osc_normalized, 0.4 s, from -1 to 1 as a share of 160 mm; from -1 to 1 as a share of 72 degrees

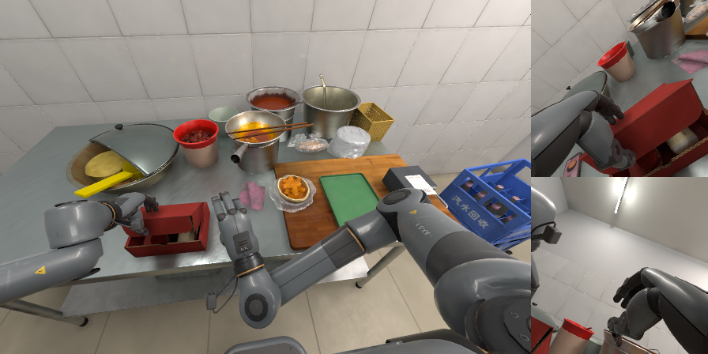R 426 59 223, 90 31 -30, 31 -1 95, 26, tips 17 25 124, 25 68 125, 6 68 124, -13 40 67. L 485 281 128, 8 -1 -100, -100 3 -8, 57, tips 17 -9 124, 27 -83 125, 6 -83 124, -13 -41 62. Base. Head -8 46. Camera 129 -11 627, 69 -10 -72, -14 -99 0

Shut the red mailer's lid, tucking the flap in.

[0.000, 0.000, 0.000, 0.000, 0.000, 0.000, 0.46, 0.000, 0.000, 0.000, 0.000, 0.000, 0.000, 0.000, 0.000, 0.000, 0.000, 0.000, 0.000, -0.061, 0.001, -0.137, -0.002, -0.175, 0.001, 0.11, -0.003, 0.006, 0.000, 0.000, 0.000, 0.000, 0.000, 0.000, 0.000, 0.000, 0.000, 0.000, 0.000, 0.000, 0.000, 0.000, 0.000]
